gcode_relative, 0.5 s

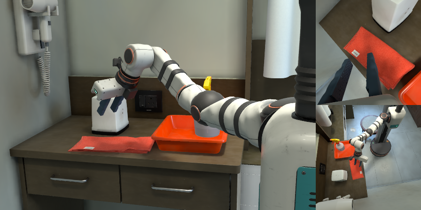R 567 -546 921, 52 -30 -80, -50 -87 1, 40. Camera 130 547 1204, 25 -94 -23, -97 -25 -3

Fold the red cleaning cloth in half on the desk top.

M2
